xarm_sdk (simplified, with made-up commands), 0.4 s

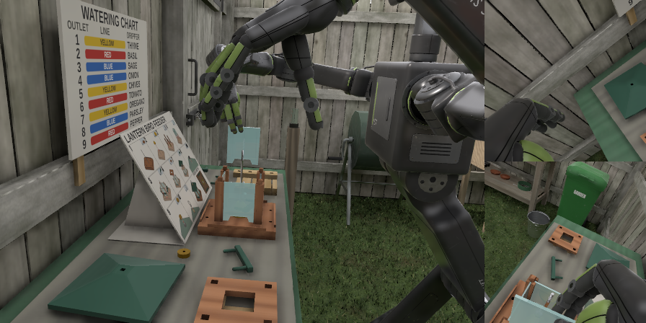R 468 -54 1090, -28 0 -96, 0 100 0, 0, tips 14 39 123, 23 52 125, 5 53 125, -10 43 56, -22 42 51. L 389 543 1210, 0 0 -100, -100 0 0, 96, tips 15 12 123, 21 -106 124, 4 -106 125, -13 -107 122, -28 -104 102. Base. Camera 382 971 1271, 7 -96 -26, -100 -8 4
right.set_servo_cartesian([468.1, -53.9, 1089.6, 179.9, -16.3, -179.7])
right.set_gripper_position(0)
right.move_thumb(13.5, 39.2, 123.4)
right.move_index(22.8, 52.4, 125.1)
right.move_middle(5.0, 52.7, 125.0)
right.move_ring(-10.2, 42.7, 55.8)
right.move_little(-21.8, 41.7, 51.2)
left.set_servo_cartesian([388.8, 543.5, 1209.8, 179.9, -0.1, -90.0])
left.set_gripper_position(850)
left.move_thumb(15.0, 12.0, 123.1)
left.move_index(21.1, -105.6, 124.2)
left.move_middle(4.0, -106.2, 125.3)
left.move_ring(-12.6, -106.9, 121.5)
left.move_little(-28.1, -104.4, 102.2)
base.move(0.0, 0.0, 0.0)

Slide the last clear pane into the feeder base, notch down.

right.set_servo_cartesian([467.9, -54.9, 1086.8, 178.1, -16.6, -180.4])
right.move_thumb(15.0, 56.2, 116.5)
right.move_index(21.8, 44.1, 122.0)
right.move_middle(5.0, 44.1, 120.7)
right.move_ring(-10.5, 42.2, 56.2)
right.move_little(-21.1, 40.8, 52.1)
left.set_servo_cartesian([389.0, 544.0, 1209.4, 179.9, -0.1, -90.0])
base.move(0.0, -0.2, 0.0)
